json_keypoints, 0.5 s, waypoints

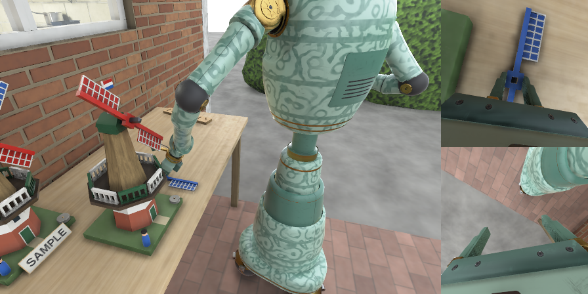R 132 -318 888, -1 1 -100, 0 100 1, 110. L 219 555 756, 35 36 -86, 73 -68 1, 33. Base. Camera -645 718 1402, 77 -39 -51, -46 -89 -1
{"right": {"points": [133.5, -318.5, 1007.9, 132.3, -382.8, 887.5, 132.5, -252.8, 888.2]}, "left": {"points": [176.7, 511.8, 859.7, 238.0, 537.3, 756.2, 199.5, 573.5, 755.8]}, "base": [0.0, 0.0, 0.000]}

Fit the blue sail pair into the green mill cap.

{"right": {"points": [133.3, -318.6, 1007.7, 132.2, -382.9, 887.4, 132.4, -252.9, 888.1]}, "left": {"points": [112.9, 367.8, 952.3, 186.2, 418.6, 871.4, 174.6, 434.8, 873.5]}, "base": [-0.2, -0.2, 0.000]}
